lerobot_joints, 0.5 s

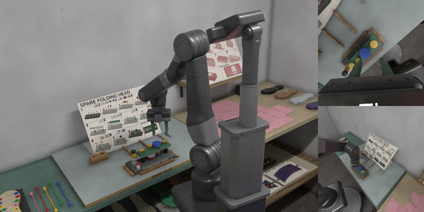R joints -23 17 108 0 55 52, 401 73 976, 0 1 -100, -49 -87 -1, 51. Torso joints 440. Base. Camera -876 551 1699, 86 -33 -39, -38 -92 -7
{"j1.pos": -22.6, "j2.pos": 16.6, "j3.pos": 108.4, "j4.pos": 0.3, "j5.pos": 54.7, "j6.pos": 51.8, "grip.pos": 47, "t1.pos": 440.3, "forward.pos": 0.0, "left.pos": 0.0, "turn_left.pos": 0.0}

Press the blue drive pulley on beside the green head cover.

{"j1.pos": -21.4, "j2.pos": 10.0, "j3.pos": 108.5, "j4.pos": 0.2, "j5.pos": 61.4, "j6.pos": 50.6, "grip.pos": 60, "t1.pos": 440.2, "forward.pos": 0.2, "left.pos": -0.1, "turn_left.pos": 0.0}
